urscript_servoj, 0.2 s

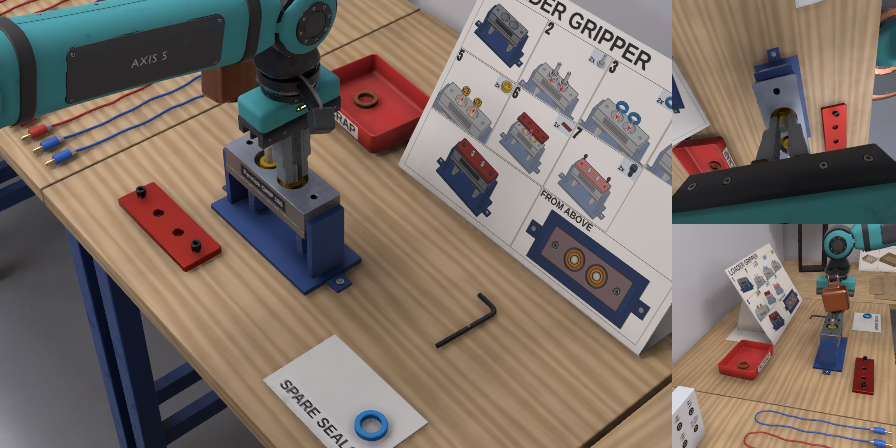R joints -4 -11 114 0 77 -86, 537 33 128, 0 0 -100, -100 0 0, 10. Camera -18 -731 956, 45 56 -70, 77 -63 0
servoj([-0.0670, -0.1933, 1.9904, 0.0038, 1.3401, -1.5035])
rq_move(231)

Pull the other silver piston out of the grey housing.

servoj([-0.0654, -0.1968, 1.9622, 0.0039, 1.3718, -1.5050])
rq_move(254)
